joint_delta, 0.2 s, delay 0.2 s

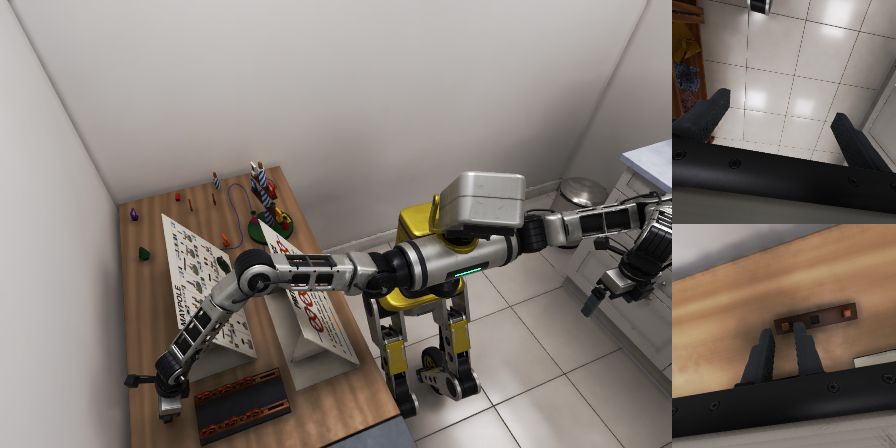R joints 12 114 -83 67 -35 32 27, 97 -796 51, 0 -34 -94, -100 0 0, 22. L joints 133 65 -94 120 125 -111 61, 299 260 314, 0 0 -100, 0 100 0, 110. Torso joints 340. Base. Camera 623 -509 1147, -66 22 -72, 31 95 -1

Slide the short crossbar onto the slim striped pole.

R505450489450505495488500 B500500500
